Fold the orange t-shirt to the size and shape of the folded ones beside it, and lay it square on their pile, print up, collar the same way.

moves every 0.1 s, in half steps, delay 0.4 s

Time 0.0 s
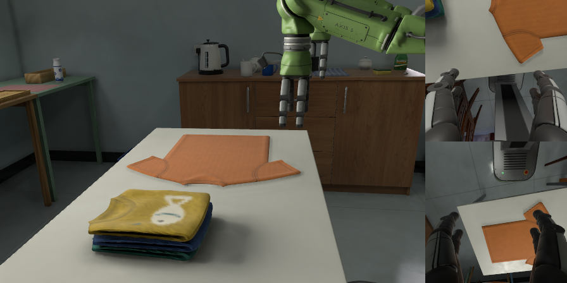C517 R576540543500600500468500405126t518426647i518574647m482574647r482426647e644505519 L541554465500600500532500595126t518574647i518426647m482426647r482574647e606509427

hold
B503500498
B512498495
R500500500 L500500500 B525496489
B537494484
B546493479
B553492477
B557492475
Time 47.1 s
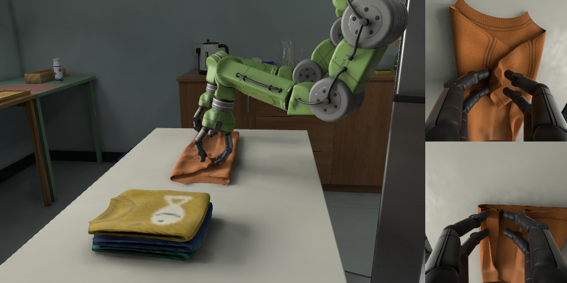C517 R487597580482598500598518489027t518478647i518522647m482522647r482478646e571543556 L491595506480598503403479510027t518522647i518478646m482478647r482522646e561542454

R496494499497498465500t500503499i500496499m500496499r500504499 L496496499494500467500
R498494499497500465500t500500501i500500501m500500501r500500501 L498496499496500467500
R504494499499500479500m500502501r500499501 L504496499499500479500
R511494499t500499501i500502501r500498501 L513498498
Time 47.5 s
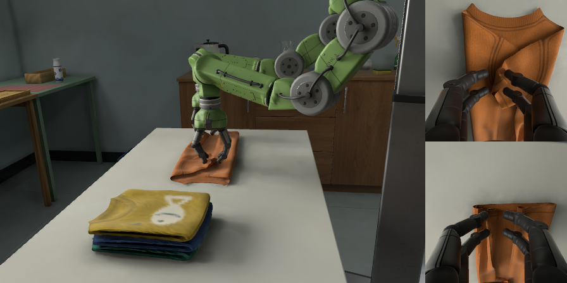C517 R487596580507600498599492489020t518481646i518518646m482518646r482482645e557534559 L492595506504600500401504510026t519521647i518479646m482479647r482521646e552540462

R518498497500500500500t500495501i500506502m500506502r500495502 L522498497
R518496497i500506501m500506501r500494501 L522496497
R515498499 L520498498
R513500500r500498500 L517500499
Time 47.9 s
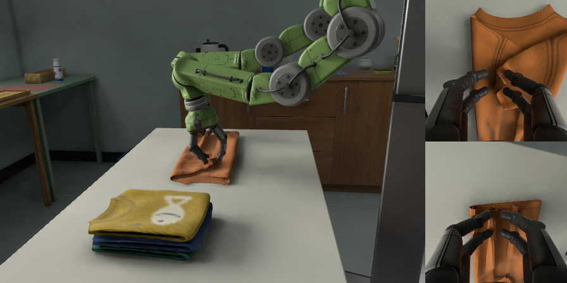C517 R487595579529596496595470490014t518484646i518515645m482515645r482485645e543524562 L491594506526597497404526510026t519521647i518479646m482479647r482521646e542536467

R513500500 L517502499
R513500498 L518500497
R513498498 L520498498
R516498497 L520498498
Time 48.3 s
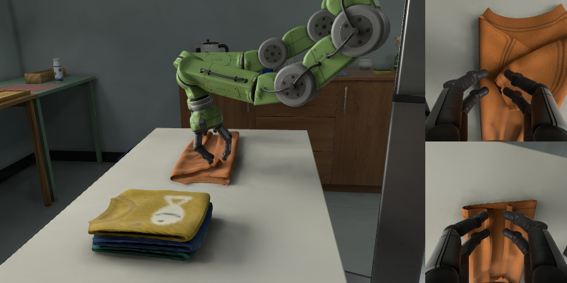C517 R490595579529596496595471490024t518480647i518520646m482520646r482480646e546526561 L496594505525597497404526510026t519521647i518479646m482479647r482521646e545536466

R515498499 L520500498
R515500499 L520500498
R513498498 L518500497
R513500498 L516498497
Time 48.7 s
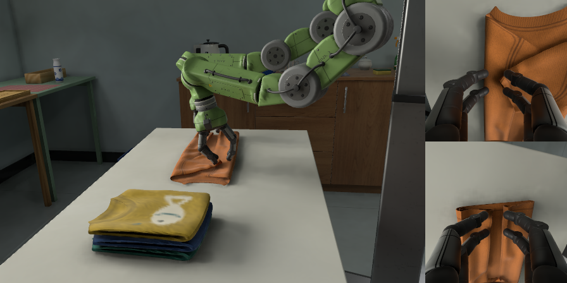C517 R492595579529595496595470490025t518479647i518521646m482521646r482479646e548527561 L498594505526597497404526510026t519521647i518479646m482479647r482521646e547536464

R509498499 L511498497
R504498499
hold
hold
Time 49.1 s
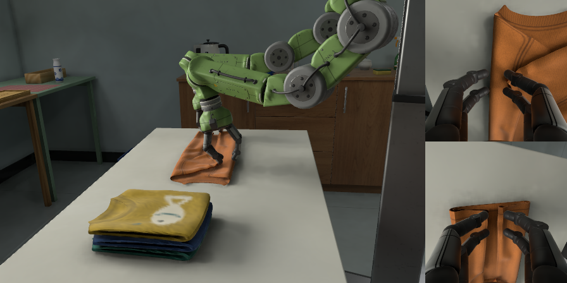C517 R495595579529596496595470490025t518479647i518521646m482521646r482479646e551529560 L502594505526597497404526510026t519521647i518479646m482479647r482521646e550537463

hold
hold
hold
hold
R500494500502502501500t500495500i500505500m500505500r500495500 L503496499501502503500t500505500i500495500m500495500r500505500
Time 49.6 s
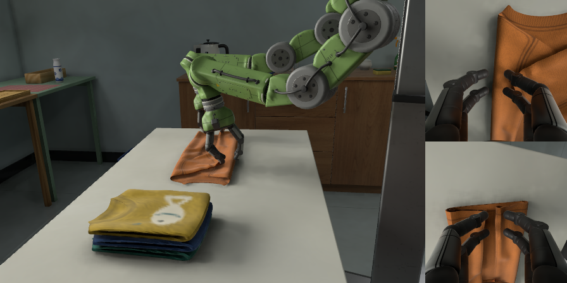C517 R496595578529595496595470490025t518479647i518521646m482521646r482479646e552529560 L504594505526597497404526510026t519521647i518479646m482479647r482521646e551537462

R502490501501504503500 L502492501501504503500
R503486499501506504500 L503488503501506504500
R504486499503508505500 L503486503501506504500
R504484499503508505500 L503484505503508505500
R504484499503508505500 L504484506503508505500
R506484500503508505500 L506486508503508505500
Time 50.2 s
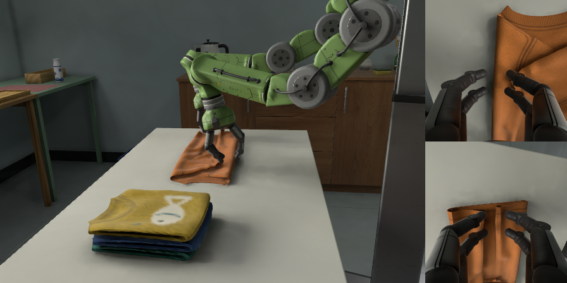C517 R496594579528596496595471488034t518475647i518525646m482525646r482475646e552529560 L504593505524597497404525512034t519525647i518475646m482475647r482525646e551536462

R506484500503508505500 L505484510503508505500
R507484498504508506500 L504484514502510507500
R509486499504510506500 L503484516502510507500
R509486499504510508500 L505486516502510507500
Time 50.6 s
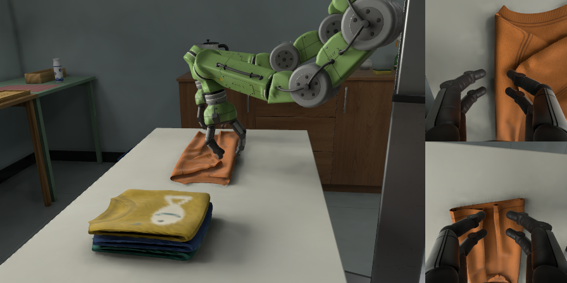C517 R496591578524597496595475482035t518474647i518526647m482526646r482474646e555530560 L504590506521598497404521517036t519526647i518474646m482474647r482526646e552536461

R510488501504512508500 L505486518504512508500
R513490500504518508500 L500486527504518508500
R517490499503526509500 L493486535504526508500
R521488499503530509500 L482484549504530508500
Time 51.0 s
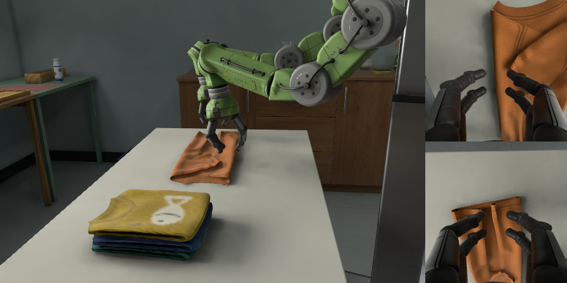C517 R497588578520598497595480476035t518474647i518526647m482526646r482474646e558531559 L504587508517599497404517524036t519526647i518474646m482474647r482526646e553535461

R528490498503530509500 L472484560504530508500
R530492497505530510500 L465486571505530510500
R532492498505532512500 L461488576505532510500
R530494499505532512500 L460490578505532510500
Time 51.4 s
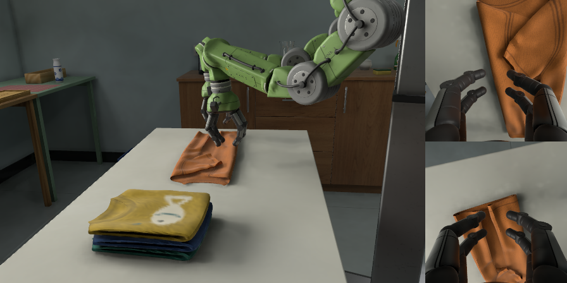C517 R499586579514599498592487463035t518474647i518526647m482526646r482474646e564534558 L504585514511599498407511536036t519526647i518474646m482474647r482526646e552534462

R528496498503532509500 L461492576505532510500
R523498499503532505500 L461496574504532508500
R523500501501534503500 L461496576503534503500
R520500502500536500500 L458498577502536501500
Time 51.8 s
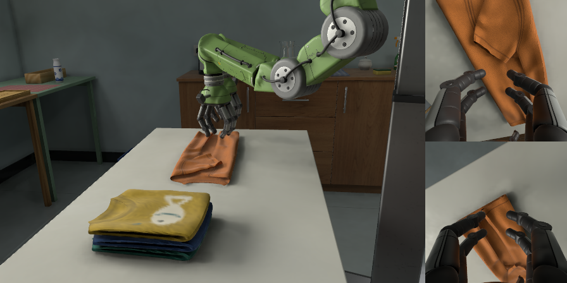C517 R505584578505600499582495443035t518474647i518526647m482526646r482474646e573538556 L496582528505600498417505556036t519526647i518474646m482474647r482526646e544533472

R519500500499536497500 L458498579502536501500
R516500501499534497500 L461498576502534501500
R515500501500534500500 L466498571504534501500
R513498500500534500500 L480498563503534503500
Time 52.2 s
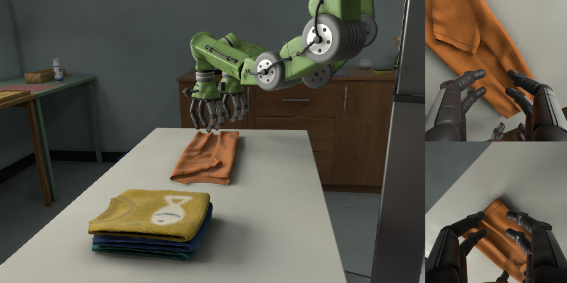C517 R509584579499600500567501426035t518474647i518526647m482526646r482474646e580542554 L488581544500600499433501574036t519526647i518474646m482474647r482526646e535530485

R509498499500532500500 L491498554503534503500
R505500497500530500500 L502500545502532501500
R501500498499528502500 L509502539503528499500
R501502498499526502500 L512504535503526499500
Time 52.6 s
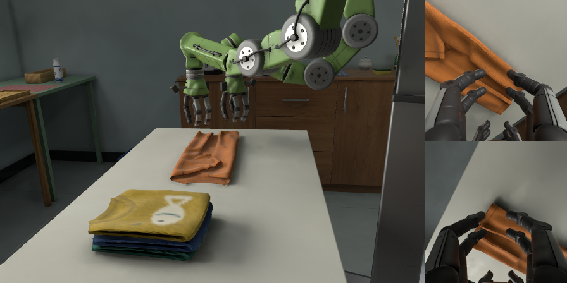C517 R513584579500600500543500410035t518474647i518526647m482526646r482474646e582543553 L479581562501600499456501590036t519526647i518474646m482474647r482526646e526523499

R498504499501526503500 L510506533503526499500
R498504499501526503500 L510508528503524499500
R498504499499524502500 L508510526501524498500
R498506499499522502500 L509512524501522498500
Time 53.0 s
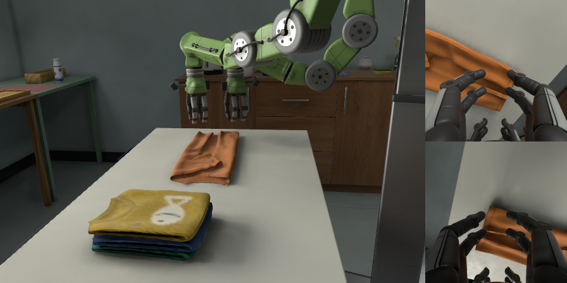C517 R514584579499600500522500403035t518474647i518526647m482526646r482474646e583544553 L479582571501600500477501597036t519526647i518474646m482474647r482526646e522518507

R496508499500520500500 L508510521503520499500
R494506498499518502500 L509510518503518499500
R495506496499518502500 L508510515500518500500
R496504499499516502500 L506508514500516500500
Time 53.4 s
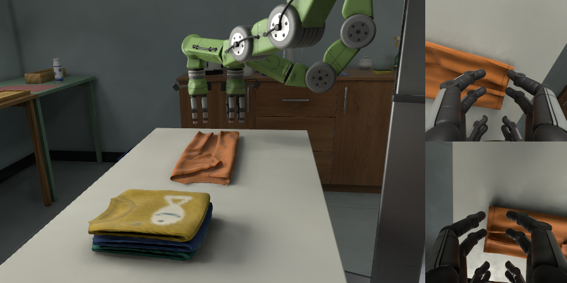C517 R513585579498600500505500400035t518474647i518526647m482526646r482474646e583545553 L481584578502600499495501600036t519526647i518474646m482474647r482526646e521515513

R496504499502514501500 L505508512503514499500
L504504506503508499500
R499500497
hold
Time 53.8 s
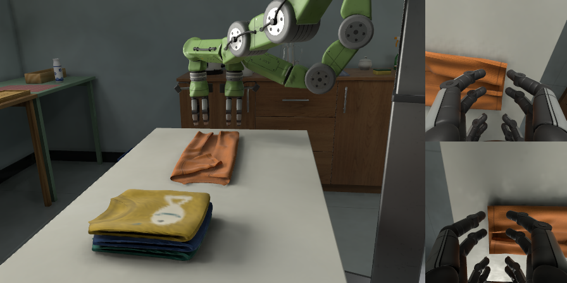C517 R512587579497600500492500400035t518474647i518526647m482526646r482474646e583546553 L482586582503600499507501600036t519526647i518474646m482474647r482526646e520512517

hold
hold
hold
R501498496 L499498497
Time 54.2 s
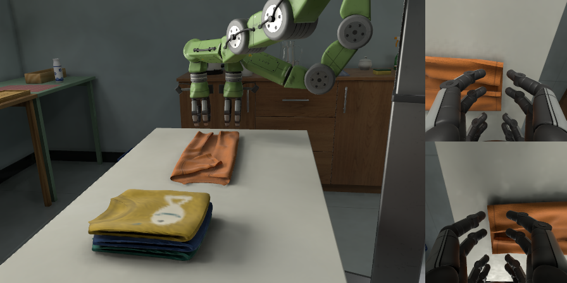C517 R511588580497600501486500401035t518474647i518526647m482526646r482474646e583546553 L483588584504600499513500599036t519526647i518474646m482474647r482526646e520510519

hold
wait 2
R500504494 L501504492
R499510491499502502500 L501510490
R497514489 L502514486
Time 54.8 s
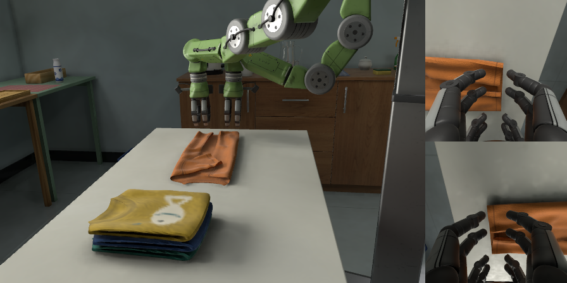C517 R511588579497600501486500401035t518474647i518526647m482526646r482474646e583546553 L483588584504600500513500599036t519526647i518474646m482474647r482526646e520510519

R497516489 L502514488
R499520491 L502518488
R498520493 L501520490
R500520494 L502520494
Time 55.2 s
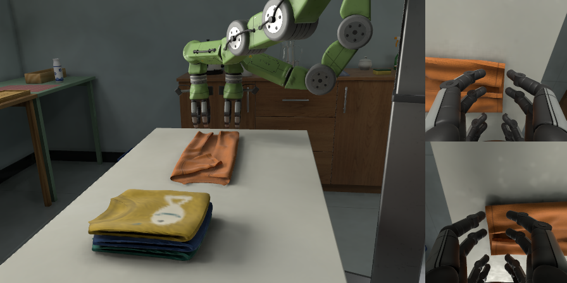C517 R511589579496600500486500401035t518474647i518526647m482526646r482474646e583547553 L483589583504600500513500599036t519526647i518474646m482474647r482526646e520511518

R501518496 L501520496
R503518499 L501516498
R501516498 L501516496
R501512498 L501512498
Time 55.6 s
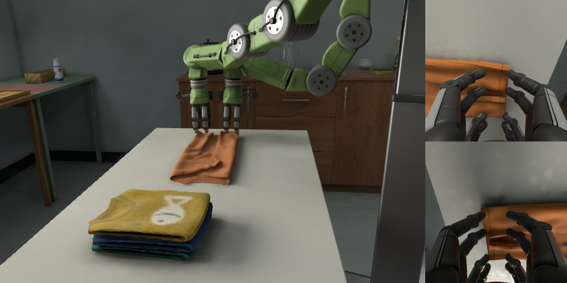C517 R510593577496600500485500401035t518474647i518526647m482526646r482474646e584548552 L483593581504600499513500599036t519526647i518474646m482474647r482526646e520513517

R501510498 L503510497
L501502498500502500500
hold
hold
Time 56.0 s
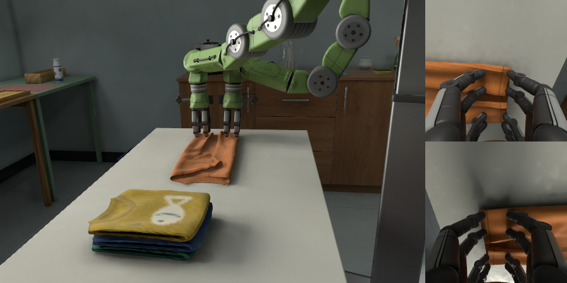C517 R510597577496600500486500401035t518474647i518526647m482526646r482474646e585549552 L483597581504600499513500599036t519526647i518474646m482474647r482526646e519513518

hold
R503500499 L501500496
R501502498 L503502497
R501504498 L503504497
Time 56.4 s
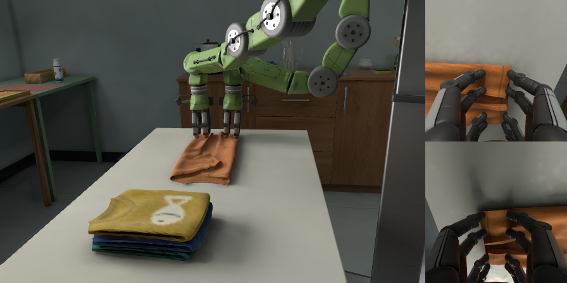C517 R510598577496600500485500401035t518474647i518526646m482526646r482474646e585549552 L483598581504600499514500599036t519526647i518474646m482474647r482526646e519512518

R501504498 L501506496
R501504498
R501504498 L501504496
R501504498r500499501 Lt500501500i500500501
hold
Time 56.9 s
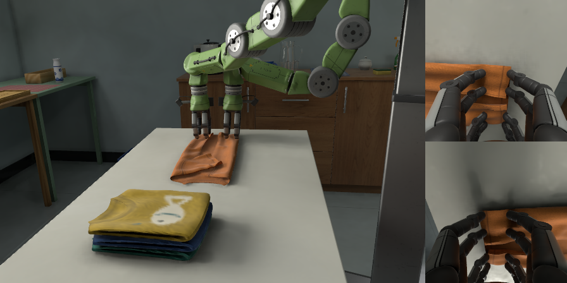C517 R510599577496600500486500401035t518474647i518526646m482526646r482474646e585549552 L483599581504600499514500599036t519526647i518474646m482474647r482526646e519513519

hold
hold
R501504498
Ri500501501m500501501
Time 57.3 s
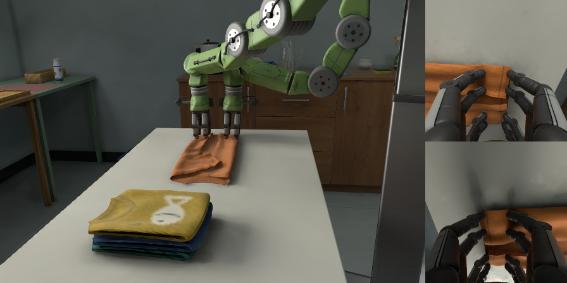C517 R510599577496600501485500401035t518474647i518526646m482526646r482474646e585549552 L483599581504600499514500599035t519525647i518474646m482474647r482526646e519512519

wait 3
Ri500501500
Rt500503499i500496499m500496499r500503499 Lt500498499i500504499m500504499r500496499
R501504496t500507498i500489497m500489497r500510498 L502504494t500492498i500512497m500512497r500488497
R500504494t500514495i500479493m500479492r500520493 L501504492t500484495i500523492m500523492r500477492
R501502492t500521492i500470487m500470487r500530488 L501504490t500476491i500533485m500533485r500467485
R501500492t500522491i500470485m500470485r500530485 L501502490t500478491i500530485m500530485r500471485
R501500492t500514495i500482492m500480492r500521491 L501498492t500487495i500517493m500519492r500481492
R501502492m500482492r500520491 L501502490t500489496i500515494m500516493r500483493
R501504492t500512495i500485493m500483493r500518492 Lt500490497i500513496m500514495r500485495
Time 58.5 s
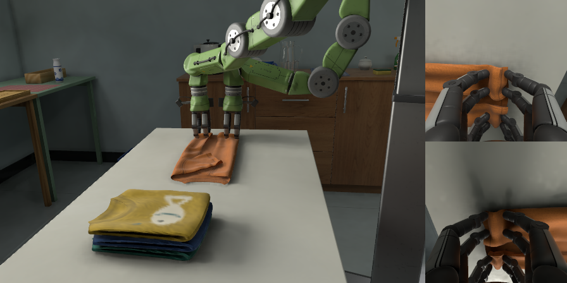C517 R510600577496600501485500401018t518482644i518516644m482516644r482483644e585549552 L483600581504600499514500599017t519518644i518485643m482485644r482515643e519513518

R501504492t500514494i500482491m500481491r500521490 L501504490t500487495i500516493m500518492r500482492
R501504492i500483492r500520491 L501506490i500515493m500517492
R501504492t500519491i500475486m500474486r500528485 L501506490t500482491i500522488m500524487r500476487
R501506492t500520489i500473484m500472483r500530482 L501506490t500483492i500521489m500523488
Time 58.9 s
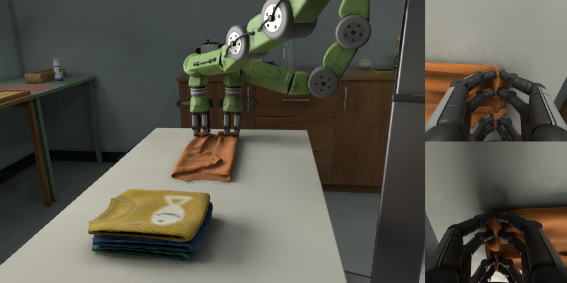C517 R510600575496600501486500401001t519489643i518507642m482508642r482490643e585549551 L483600579504600499514500599001t519511643i518494641m482492642r482509642e519514517

R501506492t500521489i500472483r500531482 L500506487t500479489i500526484m500528483r500472483
R501504492m500472482 Lt500478488i500527483m500529482r500470482
L501506490
Ri500472483 Lt500478488i500528483
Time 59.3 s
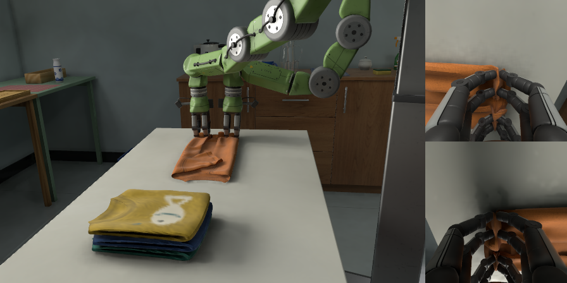C517 R510600574496600501485500401001t519490644i518507642m482507643r482490643e585549551 L483600579504600500514500599001t519511644i518494642m482492643r482508643e520515516

R503506497t500522488m500471482r500531481
hold
hold
hold
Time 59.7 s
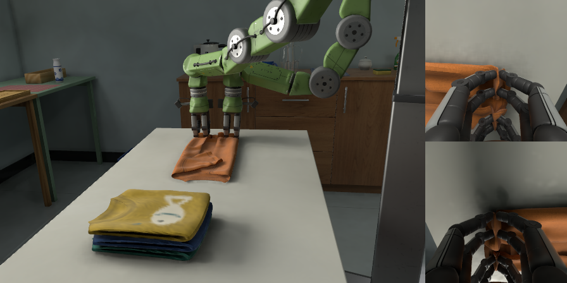C517 R510600573496600501485500401001t519490644i518507642m482507643r482490643e585549551 L482600578504600500514500599000t519511644i518494642m482493643r482508643e520516515

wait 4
R502500494 L502502492
R502494494 L503496490
R501490492500498500500 L503488490m500530481r500469481
R501484490 L501482490
R500478487 L500478487501498498500t500477488i500528482
R500474487i500471482 L501476485
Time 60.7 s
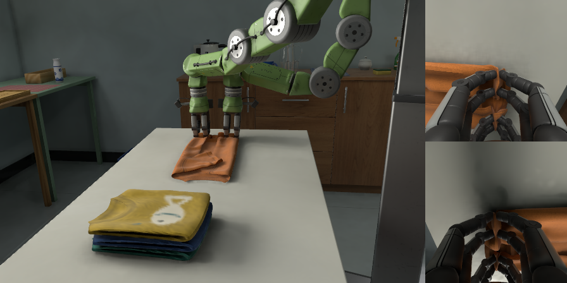C517 R510599573496600501485500401001t519490644i518507642m482507643r482490643e585549551 L482600577504600499514500599000t519511644i518494642m482493643r482508643e520517515

R499472485 L501472484
R500472481 L500470481t500477487
R499470479 L499470479i500529482
R499470477 L497468476498500499500
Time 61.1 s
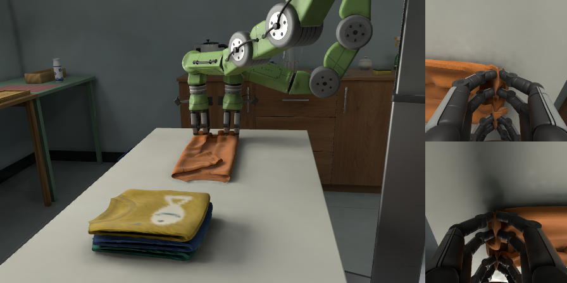C517 R510596571496600501486500401001t519490644i518507643m482507643r482490643e585549551 L482596575505600500513500599000t519510645i518494643m482493643r482508644e521518512

R497468476 L498468474
R497466472 L498466472
R497466470 L497468470
R496466467 L496468467
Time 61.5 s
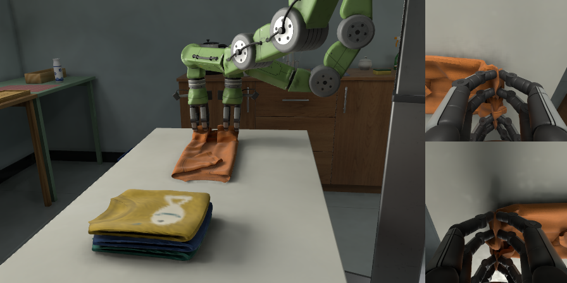C517 R509590568495600501486500401001t519490644i518507642m482507643r482490643e585548550 L482590571505600500513500599000t519510645i518494643m482493643r482508644e522519508

R496468467 L497468465
R496470467 L497470465
R496474467 L498472468
R495474469 L497474470
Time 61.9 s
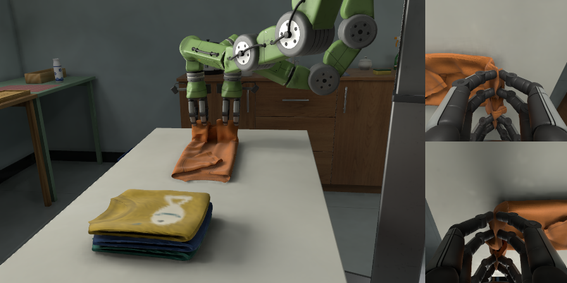C517 R509583562495600501486500401001t519490644i518507643m482507643r482490643e583546549 L481584566505600500513500599000t519510645i518494643m482493643r482508644e523520504

R497476472498500499500 L496476473
R499480477 L497482476
R501488485 L501490485
hold
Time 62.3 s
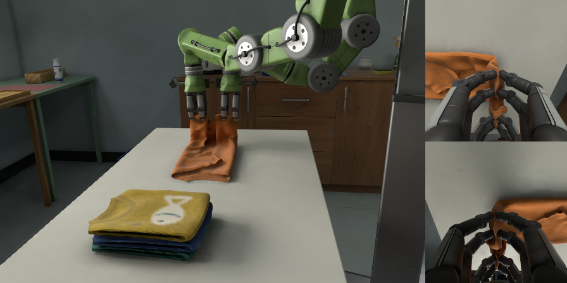C517 R507578556496600501486500401001t519490644i518507643m482507643r482490643e582544548 L480578559505600500513500599000t519510645i518494643m482493643r482508644e525520499

hold
hold
Rr500531481
L501498498
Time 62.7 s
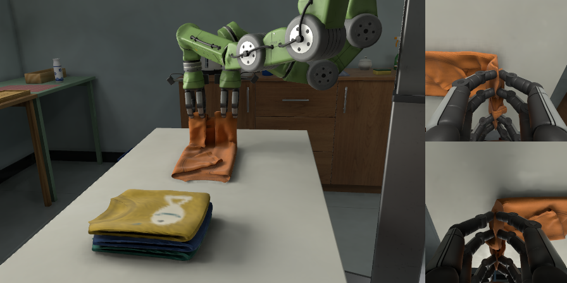C517 R507574552496600500486500401001t519490644i518507643m482507643r482490643e581542547 L480575555505600499513500599000t519510645i518494643m482493643r482508644e525519496

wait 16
B499504500
B495515500
B490529500
B486542500
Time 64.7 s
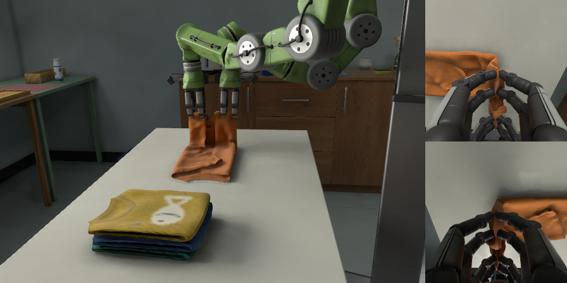C517 R507574552496600500486499401001t519490644i518507643m482507643r482490643e580542548 L480575555505600499513500599000t519510645i518494643m482493643r482508644e525519496

B483552501
B481557501
B481557501
B483553501
